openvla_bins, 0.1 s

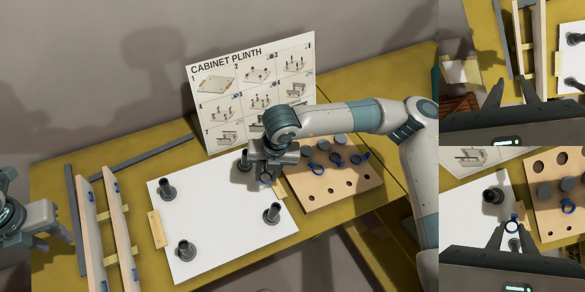R 140 92 804, 2 54 84, 100 6 -7, 38. L -386 226 631, 1 54 84, 93 -32 19, 44. Base. Camera 817, -1 -54 -84

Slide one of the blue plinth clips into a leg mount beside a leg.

110 127 124 128 123 120 1 128 128 128 128 128 128 88 128 128 128
